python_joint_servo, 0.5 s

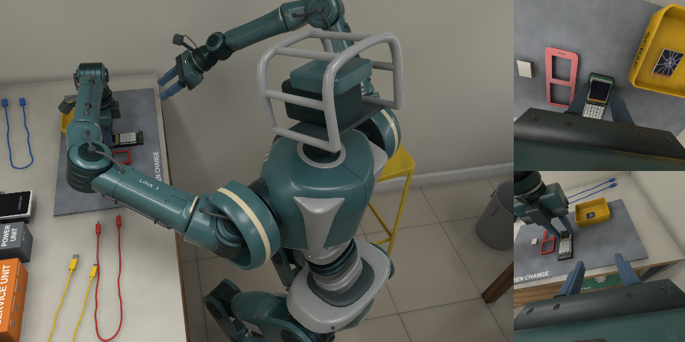R joints 134 11 -147 90 -152 -17 -75, 579 19 95, 42 67 -61, 85 -52 0, 55. L joints 107 31 -106 68 106 -89 94, 572 216 30, 0 0 -100, 85 -52 0, 39. Torso joints 250. Base. Camera -314 570 921, 44 -49 -75, -69 -72 6
right.servo_j([2.344, 0.192, -2.564, 1.571, -2.658, -0.294, -1.314])
right.gripper.move(0.055)
left.servo_j([1.864, 0.541, -1.853, 1.193, 1.846, -1.547, 1.634])
left.gripper.move(0.039)
torso.move(0.250)
base.move(0.000, 0.000, 0.000)

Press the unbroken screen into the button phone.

left.servo_j([1.874, 0.539, -1.846, 1.186, 1.850, -1.563, 1.630])
left.gripper.move(0.038)
